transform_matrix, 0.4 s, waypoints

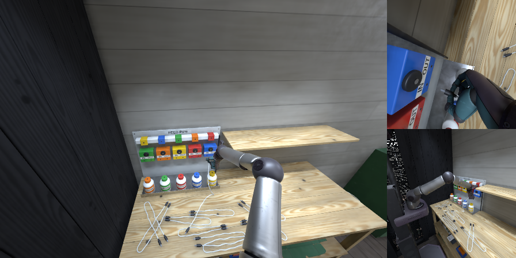R 770 -67 232, 52 65 -55, 1 -65 -76, 1, tips 18 34 106, 19 56 109, 7 45 63, -10 42 56, -22 41 51. Base. Camera 33 140 929, 87 -11 -47, -13 -99 0
matrix: 0.853 0.008 0.522 0.770 -0.392 -0.649 0.651 -0.067 0.345 -0.760 -0.550 0.232; gripper: 0.001; thumb: 0.018 0.034 0.106; index: 0.019 0.056 0.109; middle: 0.007 0.045 0.063; ring: -0.010 0.042 0.056; little: -0.022 0.041 0.051
base: 0.000 0.000 0.000

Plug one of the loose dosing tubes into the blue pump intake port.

matrix: 0.850 0.002 0.527 0.793 -0.404 -0.641 0.653 -0.071 0.339 -0.767 -0.544 0.233; gripper: 0.000; thumb: 0.021 0.054 0.094; index: 0.023 0.035 0.092; little: -0.021 0.041 0.051
